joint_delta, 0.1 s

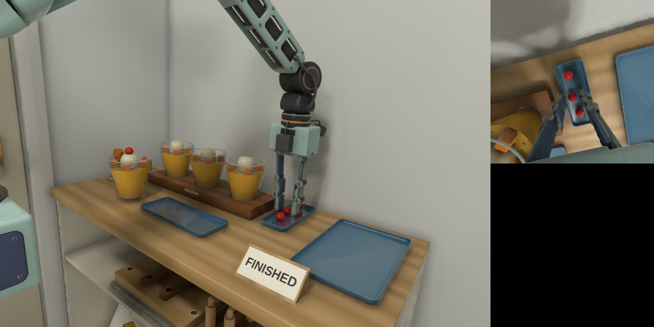R joints 4 50 -11 81 12 50 -19, 603 -112 35, 0 1 -100, 0 -100 -1, 31. Torso joints 409. Base. Camera -2 -445 298, 77 59 -25, 62 -78 6

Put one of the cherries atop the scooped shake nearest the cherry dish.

R500500500500500500500485
